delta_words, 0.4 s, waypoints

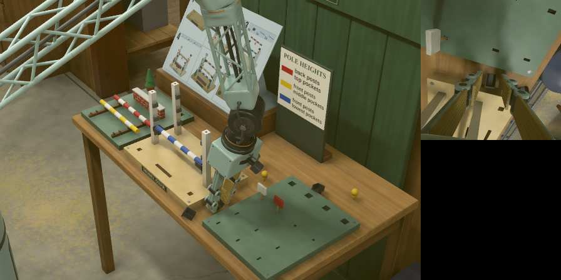R 19 1126 1354, -20 96 19, -70 0 -72, 42. Camera 1938, 0 56 83, 100 1 0

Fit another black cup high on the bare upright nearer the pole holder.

R right 0 tipaway 0 close 39
